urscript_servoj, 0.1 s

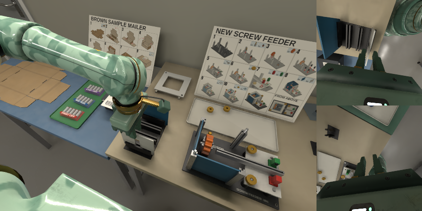R joints 126 87 -114 112 -125 117 -143, 376 -459 1060, 0 0 -100, -78 -62 0, 22. L joints 102 51 -106 137 113 -95 25, 326 190 981, 0 1 -100, -100 -1 0, 21. Torso joints 352. Base. Camera 132 30 1384, 59 26 -76, 39 -92 0
servoj([2.2074, 1.5119, -1.9978, 1.9473, -2.1880, 2.0346, -2.4926]) # right
rq_move(205) # right
servoj([1.7827, 0.8984, -1.8568, 2.3895, 1.9666, -1.6635, 0.4337]) # left
rq_move(207) # left
set_torso([0.352])
set_base([0.000, 0.000, 0.0000])

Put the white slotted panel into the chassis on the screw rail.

servoj([1.7149, 0.8923, -1.8763, 2.3765, 1.8742, -1.6358, 0.4320]) # left
